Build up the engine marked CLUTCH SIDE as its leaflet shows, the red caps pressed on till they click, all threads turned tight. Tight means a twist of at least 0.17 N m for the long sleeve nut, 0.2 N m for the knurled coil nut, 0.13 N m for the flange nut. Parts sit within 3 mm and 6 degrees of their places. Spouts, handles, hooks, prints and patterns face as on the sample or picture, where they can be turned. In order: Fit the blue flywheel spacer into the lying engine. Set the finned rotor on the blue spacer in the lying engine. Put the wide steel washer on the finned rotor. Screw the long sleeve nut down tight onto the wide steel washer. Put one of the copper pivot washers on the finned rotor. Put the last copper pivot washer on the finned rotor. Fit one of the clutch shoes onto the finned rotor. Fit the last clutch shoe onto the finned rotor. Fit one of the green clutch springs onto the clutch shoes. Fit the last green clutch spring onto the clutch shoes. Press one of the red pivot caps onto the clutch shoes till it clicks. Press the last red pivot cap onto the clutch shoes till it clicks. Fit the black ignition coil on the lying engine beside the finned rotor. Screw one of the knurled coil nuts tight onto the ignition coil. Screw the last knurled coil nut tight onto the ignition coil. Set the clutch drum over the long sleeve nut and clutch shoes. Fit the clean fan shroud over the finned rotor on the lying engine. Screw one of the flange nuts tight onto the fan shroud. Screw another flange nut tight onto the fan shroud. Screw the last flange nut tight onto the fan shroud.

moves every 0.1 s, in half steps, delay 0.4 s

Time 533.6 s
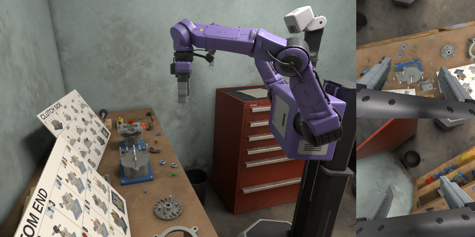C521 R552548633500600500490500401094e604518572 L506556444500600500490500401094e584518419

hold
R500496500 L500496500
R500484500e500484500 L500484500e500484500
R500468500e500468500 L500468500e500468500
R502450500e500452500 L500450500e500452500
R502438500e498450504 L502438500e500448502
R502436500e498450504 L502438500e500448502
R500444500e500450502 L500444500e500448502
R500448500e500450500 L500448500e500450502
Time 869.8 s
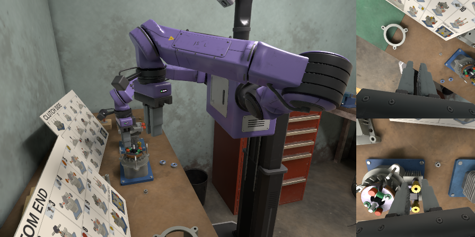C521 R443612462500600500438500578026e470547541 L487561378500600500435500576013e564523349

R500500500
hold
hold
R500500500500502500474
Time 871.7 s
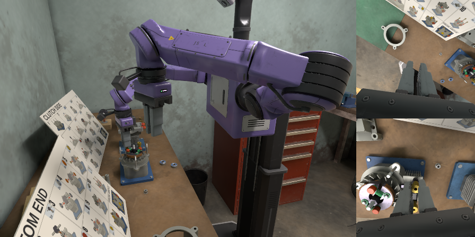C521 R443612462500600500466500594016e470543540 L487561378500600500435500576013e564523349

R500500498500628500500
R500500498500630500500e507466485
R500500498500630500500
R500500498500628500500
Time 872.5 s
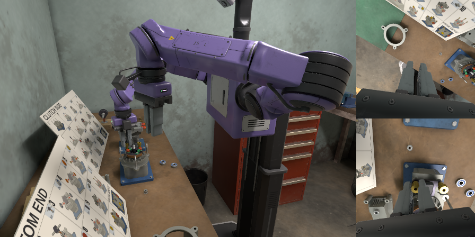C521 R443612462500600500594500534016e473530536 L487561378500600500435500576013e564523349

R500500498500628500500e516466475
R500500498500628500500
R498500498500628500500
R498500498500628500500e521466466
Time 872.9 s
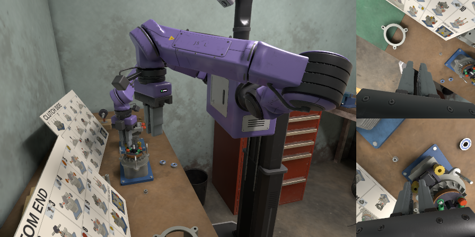C521 R443612462500600500594500466016e475525533 L487561378500600500435500576013e564523349

R498500498500628500500
R498500500500628500500
R498500500502628500500e527472461
R498500500502628500500
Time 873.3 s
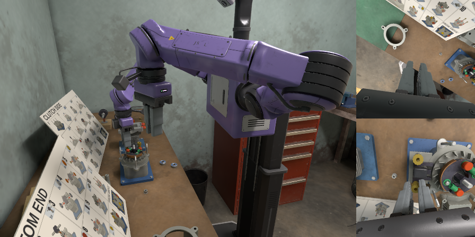C521 R443612462500600500534500406016e479517526 L487561378500600500435500576013e564523349

R498500500502628500500
R498500500500628500500
R500500500502628500500e532480456
R500500500502628500500
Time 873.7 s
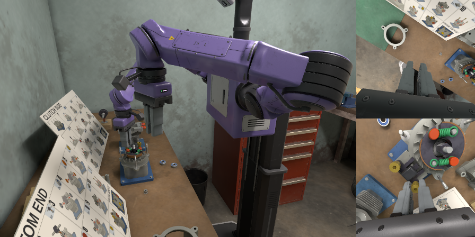C521 R443612462500600500457500410016e483512520 L487561378500600500435500576013e564523349

R500500500502628500500
R500500500500620500500
R500500500502584500500e522494472
R500500500502542500500
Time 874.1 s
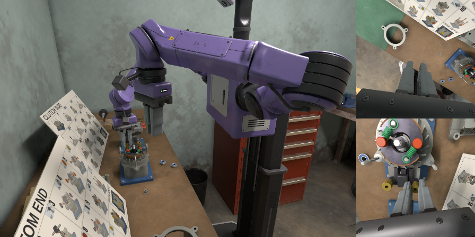C521 R443613462500600500406500466016e489508512 L487561377500600500435500576013e564523349

hold
hold
hold
R500500500500500500510
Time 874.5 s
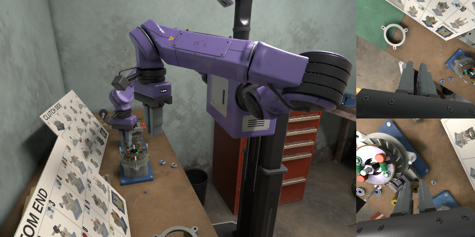C521 R443613462500600500405500530016e493507506 L487561377500600500435500576013e564523349

hold
hold
hold
R500500502500492502500
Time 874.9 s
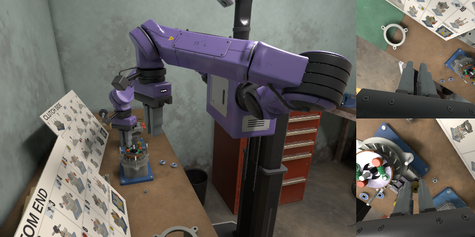C521 R443613462500600500405500532020e493507506 L487561378500600500435500576013e564523349

R500500502500456500500
R500500500500414500500
R500500500500384500500e469510541
R500500500500374500500
R500500502500372500500
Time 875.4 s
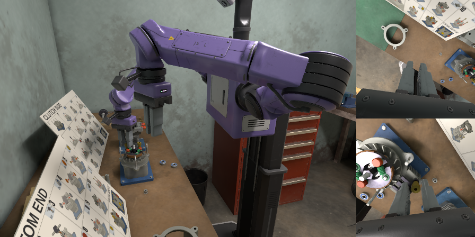C521 R443613462500600500404500529026e493506507 L487561377500600500435500576013e564523349

R502500500500372500500e468522546
R500498500500372500500
R500500500500372500500
R500500502500372500500e471528543
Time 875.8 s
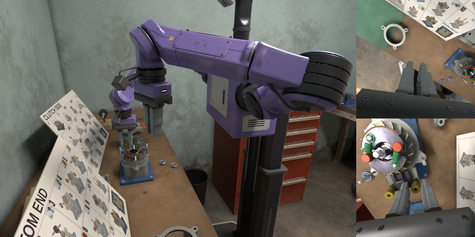C521 R443613462500600500404500472026e489508512 L487561377500600500435500576013e564523348

R500500500500372500500
R500500500500374500500
R500500500500374500500e474536535
R500500500500372500500
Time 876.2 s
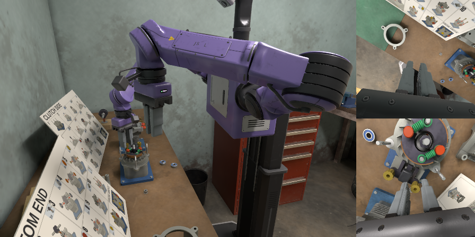C521 R443612462500600500452500412026e483512520 L487561377500600500435500576013e564523349

R500500500500372500500
R500500502500372500500e479540530
R500500502500372500500
R500500500500372500500
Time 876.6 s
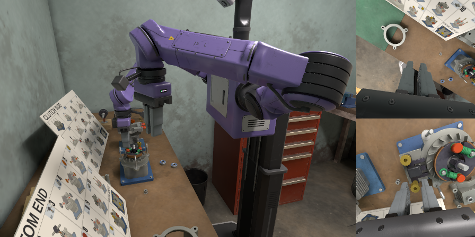C521 R443612462500600500537500407026e478519528 L487561377500600500435500576013e564523349

R500500500500372500500e485540521
R500500500500372500500
R500500500500372500500e488540520
R500500500500372500500
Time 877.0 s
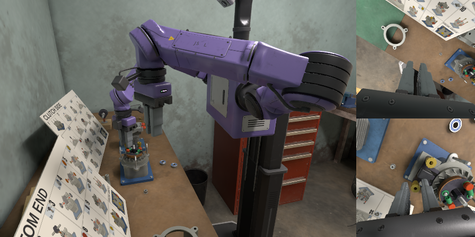C521 R443612462500600500592500461026e474525533 L487561378500600500435500576013e564523349

R502500500500372500500e490540516
R500500500500372500500
R500500500500372500500e493542515
R500500500500372500500
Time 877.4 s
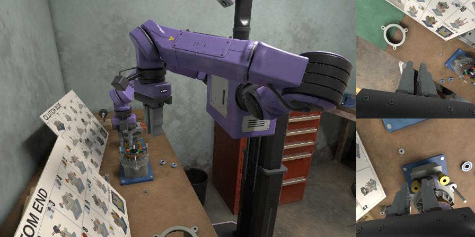C521 R443612462500600500596500528026e473531536 L487561377500600500435500576013e564523349

R500500500500372502500
R500500500500372502500e496534509
R500500500500372500500
R502500500500372500500e496542507
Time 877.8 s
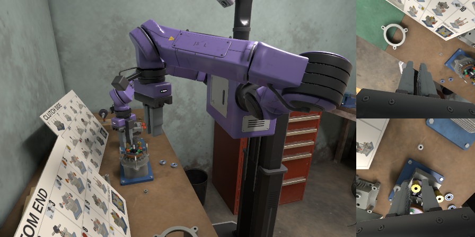C521 R443612462500600500539500592026e471539539 L487561378500600500435500576013e564523349

R500500500500372500500
R500500500500372500500
R500500500500380500500e499530506
R500500500500416500500
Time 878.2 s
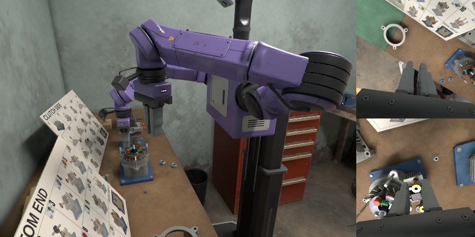C521 R443612462500600500463500593026e470545540 L487561378500600500435500576013e564523349

R502502500500456500500
R500500500
hold
hold
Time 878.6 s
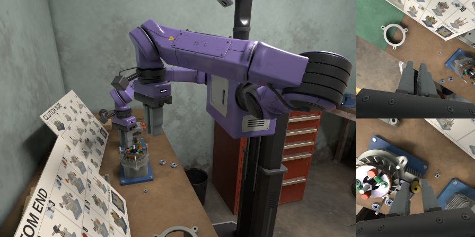C521 R443612462500600500409500542026e470551541 L487561378500600500435500576013e564523349

hold
R500500500500502500474
hold
hold
hold
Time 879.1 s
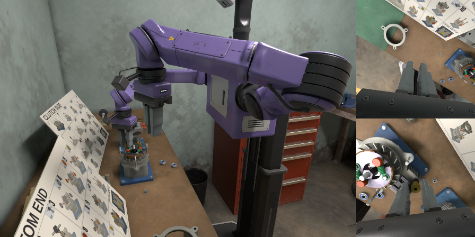C521 R443612462500600500405500532026e470551541 L487561378500600500435500576013e564523349

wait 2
R500500500500542500500
R500500500500586500500e500478498
R500500500500620500500
R502500500500628500500e501472496
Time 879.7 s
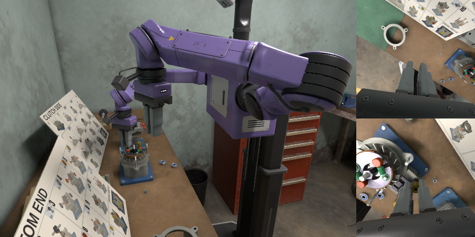C521 R443613462500600500405500532016e470551541 L487561378500600500435500576013e564523349

R502500500500628500500
R502500500500628500500
R502500500500628500500e503468495
R502500500500628500500
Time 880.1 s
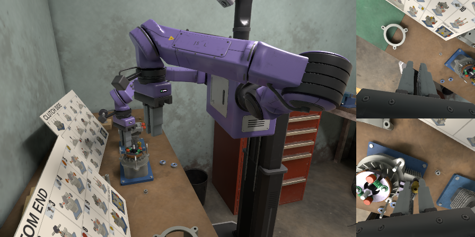C521 R443613462500600500440500580016e470546540 L487561378500600500435500576013e564523349

R502500498500628500500
R502500498500628500500e506462489
R502500498500628500500
R502500498500628500500e506468489
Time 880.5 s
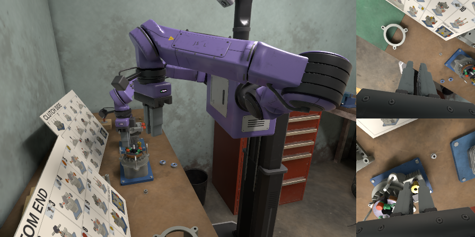C521 R443613462500600500514500599016e471540539 L487561378500600500435500576013e564523349

R502500498500628500500
R500500498500628500500e510466484
R500500498500628500500
R500500498500628500500e512464480
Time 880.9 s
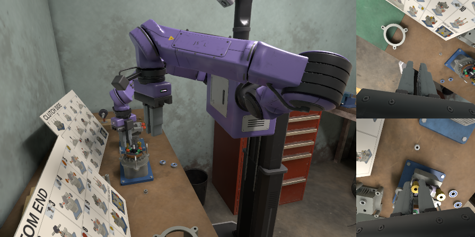C521 R443613462500600500580500560016e472534537 L487561378500600500435500576013e564523349

R500500498500628500500
R500500498500628500500e514464474
R498500498500628500500
R498500498502628500500e518466471
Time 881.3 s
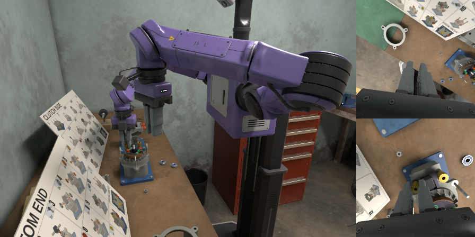C521 R443613462500600500600500496016e473529535 L487561378500600500435500576013e564523349

R498500498502630500500
R498500498502630500500
R498500498500628500500e524466464
R498500498500628502500
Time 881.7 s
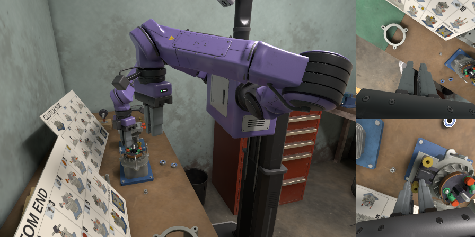C521 R443613462500600500560500420016e477520530 L487561378500600500435500576013e564523349

R498500500500628502500e524472464
R498500500502628500500
R498500500502628500500
R498500500502628500500e530476455
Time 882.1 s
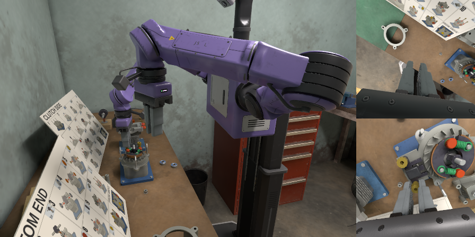C521 R444613462501600500485500401016e481514523 L487561378500600500435500576013e564523349

R498500500502628500500
R498500500500628500500
R500500502500628500500
R500500502502620502500e531490459
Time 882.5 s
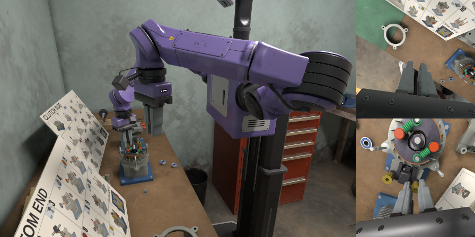C521 R443613462501600500426500433016e484511518 L487561378500600500435500576013e564523349

R500500502502584502500
R500500502502542500500
hold
hold
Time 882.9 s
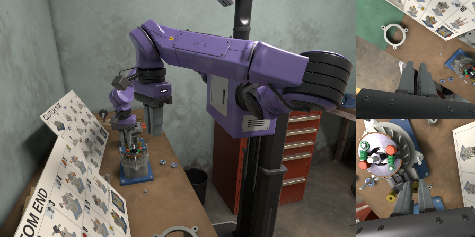C521 R443613462501600499400501505016e490507510 L487561377500600500435500576013e564523348

hold
R500500500500500500510
hold
hold
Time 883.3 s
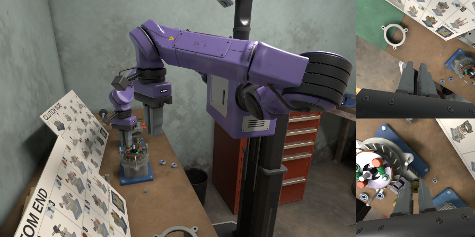C521 R443613462500600500405500532016e492507507 L487561378500600500435500576013e564523349

hold
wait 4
R500500502500476500500
R502500500500434500500
R502500500500396500500
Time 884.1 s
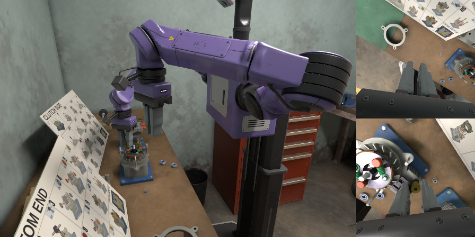C521 R443613462500600500405500532026e492507507 L487561378500600500435500576013e564523349

R500500500500378500500
R500500502500374500500e466516544
R500500502500372500500
R500500500500372500500
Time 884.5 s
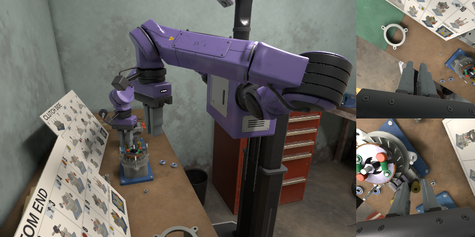C521 R443613462500600500401500510026e492507508 L487561377500600500435500576013e564523349

R500500500500372500500e468526544
R500498500500372500500
R500500500500372500500
R500500500500372500500e473534539
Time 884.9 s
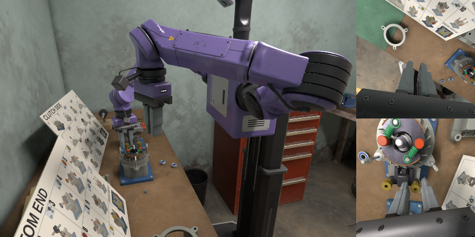C521 R443613462500600500422500438026e486509515 L487561377500600500435500576013e564523348

R500500500500372500500
R500500500500372500500
R500500502500372500500e479536534
R500500500500372500500
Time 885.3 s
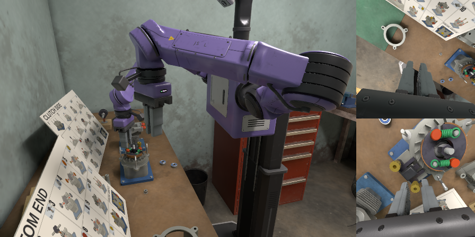C521 R443613462500600500499500400026e480515524 L487561378500600500435500576013e564523348

R500500500500374500500e479542530
R500500500500374500500
R500500500500372500500
R500500500500372500500e487538522
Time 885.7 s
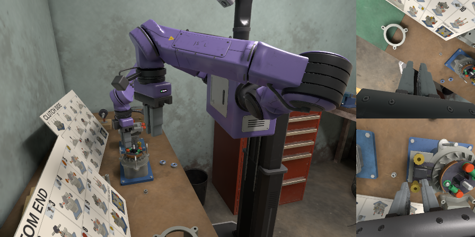C521 R443613462500600500563500422026e477520529 L487561377500600500435500576013e564523349

R500500500500372500500
R500500500500372500500e488542518
R500500500500372500500
R500500500500372500500e491542514
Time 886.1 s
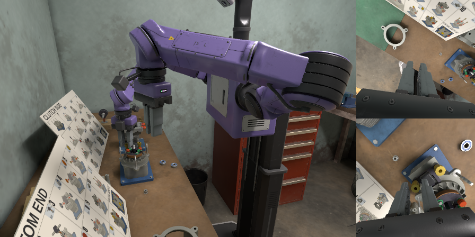C521 R443613462500600500600500499026e473528535 L487561378500600500435500576013e564523348

R500500500500372500500
R502500500500372500500
R500500500500372500500e496536511
R500500500500372500500
